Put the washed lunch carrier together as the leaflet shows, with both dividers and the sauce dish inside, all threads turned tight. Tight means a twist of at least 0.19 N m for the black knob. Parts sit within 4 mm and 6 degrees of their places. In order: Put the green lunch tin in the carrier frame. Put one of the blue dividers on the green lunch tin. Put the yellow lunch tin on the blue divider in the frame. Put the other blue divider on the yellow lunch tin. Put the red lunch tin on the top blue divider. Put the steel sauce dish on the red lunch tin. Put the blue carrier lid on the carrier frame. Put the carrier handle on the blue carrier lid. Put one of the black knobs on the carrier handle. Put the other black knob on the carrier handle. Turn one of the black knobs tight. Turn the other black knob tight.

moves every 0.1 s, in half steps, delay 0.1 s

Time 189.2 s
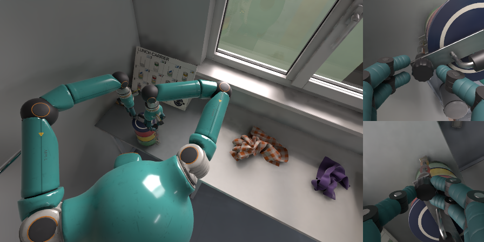C558 R473696368500600499420500440015t500484645i512517649m488515646e546647381 L439697387500600500553500415021t500519646i512481647m488481647e394619330

Lt500490499i500508499m500510499
Lt500486497i500506499m500515497
L498502502t500481495i500509498
Lt500478492i500512496
Lt500474489i500515495
Lt500473486i500518493
Li500519492
hold
Rt500503500m500495500
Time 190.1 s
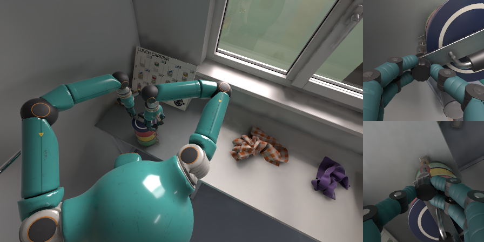C558 R473696368500600499420500440015t500484645i512517649m488515646e546647381 L439696387500600500553500415015t500515647i512485648m488481649e394619330

Rt500505500m500492500 L498502502500504502500
Rt500507500m500490501 L498502502500522502500
Rt500512497m500489499 L498504504500540500500t500496497i500505498
Rt500516495m500487497 L498504504500548500500t500494496i500508497
Rt500519492m500487494 L498502502500550500500t500490493i500511495
L498502500498550500500t500484491i500513494e494508501
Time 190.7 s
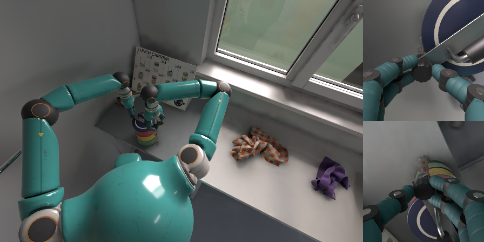C558 R473696368500600500420500440015t500482648i512515649m488513649e546647381 L439697387499600501527501404017t500518647i512486647m488484649e393622331

L496502499498550500500t500479490i500513494
L496500499500550500500t500475489
L498500500500550498500
Rt500506497m500497497 L498500500500552498500
Rt500508495 L500500500500548500500t500492500i500505500e496504499
